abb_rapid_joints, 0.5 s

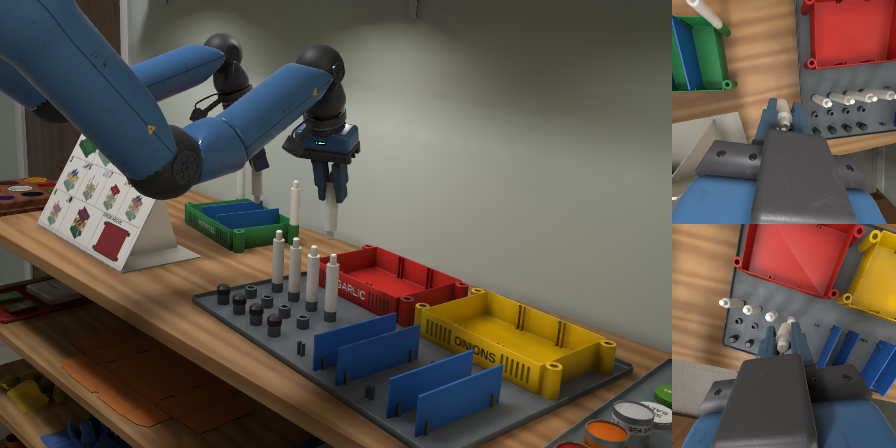R joints -6 36 81 5 -98 -14, 694 -131 236, 32 13 -94, 37 -93 0, 21. L joints -5 45 64 6 -90 -16, 744 132 236, 32 -13 -94, -37 -93 0, 21. Torso joints 801. Base. Camera -180 -1006 527, 69 68 -27, 71 -70 6
T_ROB_R: MoveAbsJ [-6.0,36.5,80.5,5.3,-97.6,-14.2], vmax, fine, tool0;
T_ROB_R: g_MoveTo 21.4;
T_ROB_L: MoveAbsJ [-5.1,45.1,64.2,5.9,-90.1,-15.5], vmax, fine, tool0;
T_ROB_L: g_MoveTo 20.8;
Set_torso [800.8];
Set_base [0.0,0.0,0.0];

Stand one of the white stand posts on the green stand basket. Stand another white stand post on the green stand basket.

T_ROB_R: MoveAbsJ [-6.1,36.6,80.4,5.2,-97.5,-14.1], vmax, fine, tool0;
T_ROB_R: g_MoveTo 0.0;
T_ROB_L: MoveAbsJ [-5.0,45.2,64.0,6.0,-90.0,-15.6], vmax, fine, tool0;
T_ROB_L: g_MoveTo 0.4;
Set_base [36.7,136.2,0.1];
